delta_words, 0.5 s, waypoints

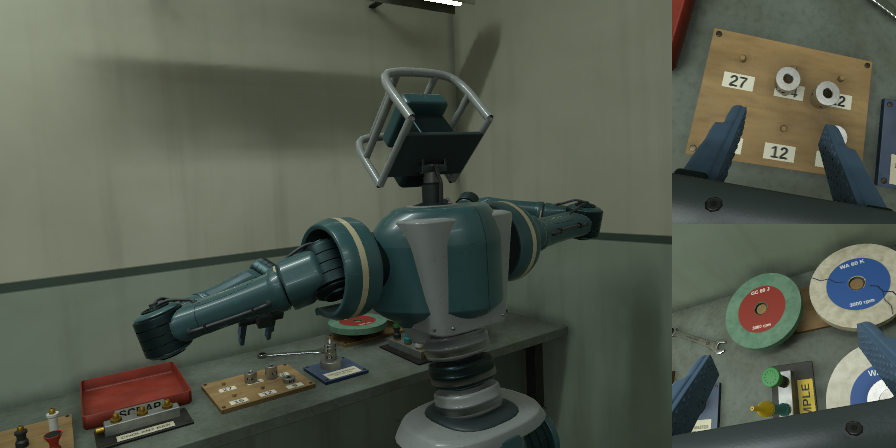R 264 208 1522, -53 65 55, 81 18 56, 110. L -226 360 1203, -26 83 49, 88 0 47, 58. Base. Camera 1365, 0 7 100, 100 6 0

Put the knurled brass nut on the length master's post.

R right 63 down 72 away 62 tipnear 5 cw 19 tipright 8 L left 25 up 4 near 20 ccw 4 B500500500
